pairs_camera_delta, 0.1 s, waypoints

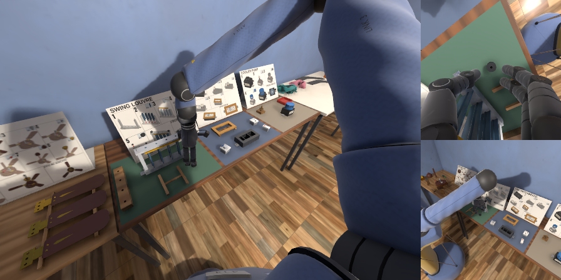R -89 83 693, 0 75 66, -2 66 -75, 42, tips 0 -33 177, 15 32 178, -15 31 178. Base. Camera 589, 0 -75 -66

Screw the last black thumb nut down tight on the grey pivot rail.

position x=+0 y=+23 z=+21 rotation rx=+0.1 ry=-0.2 rz=+0.3 grip=+1 thumb thumb_x=+0 thumb_y=+0 thumb_z=+0 index index_x=+0 index_y=+1 index_z=+0 middle middle_x=+0 middle_y=+0 middle_z=+0 | base forward=+0 left=+0 turn_left=+0.0
